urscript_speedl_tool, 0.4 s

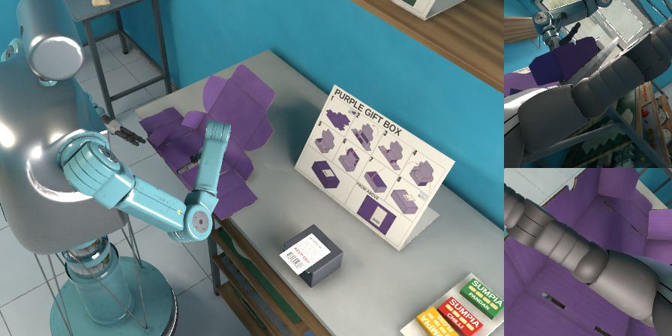R -135 1273 1121, 15 95 -26, -43 30 85, 96, tips 122 1 31, 26 144 97, 4 159 95. L -463 1374 1347, 41 88 -24, -76 48 44, 96, tips 122 -1 31, 27 -144 97, 4 -153 103. Base. Camera 2091, -1 74 67, 100 1 0

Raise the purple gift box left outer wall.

speedl(in_tool([0.000, 0.000, 0.000, 0.00, 0.00, 0.00]), a=5) # right
rq_move(0) # right
set_thumb([0.000, 0.000, 0.000]) # right
set_index([0.003, -0.003, 0.003]) # right
set_middle([0.000, 0.000, 0.000]) # right
speedl(in_tool([-0.063, -0.066, -0.010, -0.03, 0.02, 0.04]), a=5) # left
rq_move(0) # left
set_thumb([0.000, 0.000, 0.000]) # left
set_index([0.000, 0.000, 0.000]) # left
set_middle([0.000, 0.000, 0.000]) # left
set_base([0.000, 0.000, 0.000])
